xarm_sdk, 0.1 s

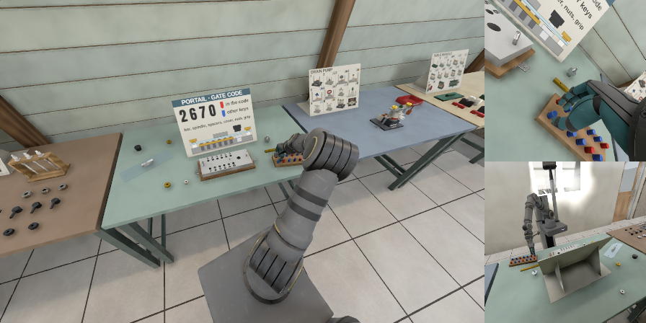R 442 -344 59, 0 0 -100, 93 -37 0, 23, tips 13 22 105, 20 57 106, 5 58 105. Base. Camera 8 119 688, 59 -33 -74, -49 -87 0
arm.set_servo_cartesian([441.9, -344.5, 59.4, 179.9, 0.0, 68.2])
arm.set_gripper_position(245)
arm.move_thumb(12.9, 21.6, 104.6)
arm.move_index(19.8, 57.3, 105.6)
arm.move_middle(5.3, 57.6, 105.4)
base.move(0.0, 0.0, 0.0)

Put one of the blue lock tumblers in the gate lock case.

arm.set_servo_cartesian([442.0, -344.4, 55.8, 179.9, 0.0, 68.2])
arm.set_gripper_position(248)
arm.move_thumb(12.8, 21.3, 104.7)
arm.move_index(19.8, 57.5, 105.6)
arm.move_middle(5.2, 57.8, 105.4)
